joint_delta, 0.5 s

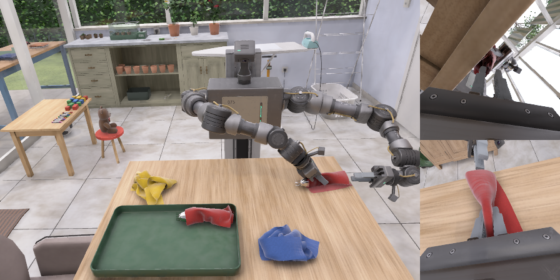R joints 102 -17 -108 75 -25 12 101, 455 305 20, -6 70 -71, 100 8 -1, 13. L joints 54 77 -73 80 -24 86 -14, 447 433 29, 4 -100 2, 50 4 87, 19. Torso joints 492. Base. Camera 1459 -66 756, -88 -7 -48, -6 100 -4

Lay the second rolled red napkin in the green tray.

R500500500499500500500498 L557500427463510538495500
